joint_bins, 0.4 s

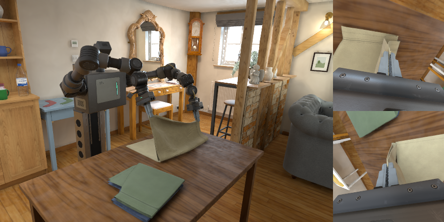R joints 126 14 -120 89 -65 8 80, 653 -155 252, 45 -5 -89, -89 10 -45, 3. L joints 108 23 -121 65 -59 13 40, 726 277 132, 33 -3 -94, 94 -11 33, 4. Torso joints 636. Base. Camera 1380 -1048 612, -55 79 -28, 82 58 3

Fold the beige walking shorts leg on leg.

131 134 132 182 127 99 171 12 127 152 135 177 142 87 146 0 128 128 128 128
